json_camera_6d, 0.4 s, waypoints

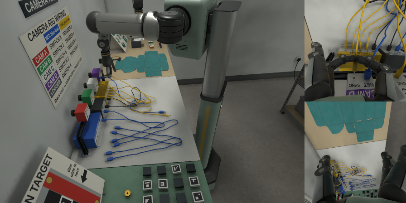R -88 -513 1391, 5 79 61, 100 -3 -5, 126, tips 0 -76 145, 23 102 129, 0 74 147, -23 102 129. L -294 -179 1282, 7 83 55, 6 55 -83, 0, tips 0 11 129, 23 -89 140, 0 -7 131, -23 -87 140. Base. Camera 791, -5 -78 -62
{"right": {"position": [-0.088, -0.513, 1.391], "rotation": [0.027, -0.615, 0.788, 0.998, -0.027, -0.055], "gripper": 0.126, "thumb": [0.000, -0.076, 0.145], "index": [0.023, 0.102, 0.129], "middle": [0.000, 0.074, 0.147], "ring": [-0.023, 0.102, 0.129]}, "left": {"position": [-0.294, -0.179, 1.282], "rotation": [0.996, -0.092, 0.007, 0.057, 0.549, -0.834], "gripper": 0.000, "thumb": [0.000, 0.011, 0.129], "index": [0.023, -0.089, 0.140], "middle": [0.000, -0.007, 0.131], "ring": [-0.023, -0.087, 0.140]}, "base": [0.000, 0.000, 0.000]}

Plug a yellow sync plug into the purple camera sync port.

{"right": {"position": [-0.088, -0.513, 1.391], "rotation": [0.027, -0.616, 0.788, 0.998, -0.027, -0.055], "gripper": 0.126, "thumb": [0.000, -0.076, 0.145], "index": [0.023, 0.103, 0.129], "middle": [0.000, 0.074, 0.147], "ring": [-0.023, 0.103, 0.129]}, "left": {"position": [-0.304, -0.179, 1.281], "rotation": [0.996, -0.089, 0.001, 0.050, 0.550, -0.834], "gripper": 0.000, "thumb": [0.000, 0.008, 0.128], "index": [0.023, -0.093, 0.137], "middle": [0.000, -0.002, 0.129], "ring": [-0.023, -0.087, 0.140]}, "base": [0.000, 0.000, 0.000]}
